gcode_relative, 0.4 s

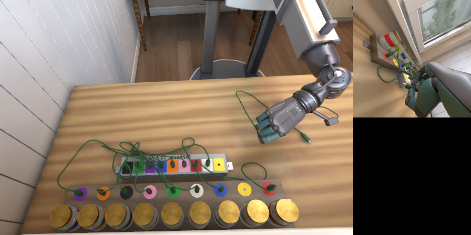R 766 -43 72, 9 -57 -82, 74 -51 43, 0, tips 17 36 105, 20 56 103, 7 32 70, -8 29 64, -17 31 56. Base. Camera 1053 -218 582, -55 -11 -83, -12 99 -5

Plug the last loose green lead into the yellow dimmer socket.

G91 G1 X19.3 Y-27.8 Z7.0 A-5.2 B7.8 C13.7 S0.0
